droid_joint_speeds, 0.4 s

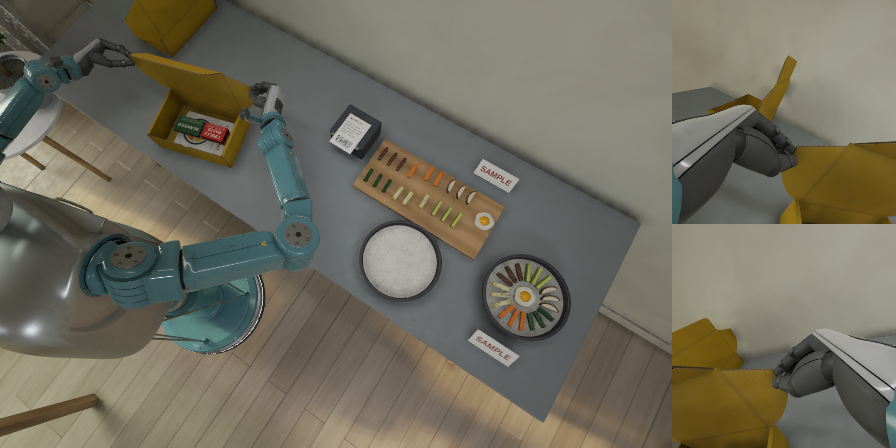R joints 62 56 -72 96 45 -11 101, 607 -185 197, 27 87 -42, 95 -30 0, 0, tips 15 42 124, 21 55 125, 4 53 124. L joints 32 42 -24 98 62 -34 60, 601 205 197, 29 -86 -43, -95 -32 0, 0, tips 15 -38 124, 21 -52 126, 5 -53 124. Torso joints 322. Base. Camera 109 -642 1066, 24 13 -96, 33 -94 -5

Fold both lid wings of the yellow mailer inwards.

[-0.06, 0.00, 0.07, 0.04, -0.05, -0.03, 0.03, 1.00, 0.000, 0.000, 0.000, 0.000, 0.000, 0.000, 0.000, 0.000, 0.000, -0.02, 0.00, 0.01, 0.04, -0.04, -0.01, 0.04, 1.00, 0.001, -0.015, -0.007, -0.001, 0.011, -0.006, 0.000, 0.005, -0.002, 0.000, 0.000, 0.000, 0.000]
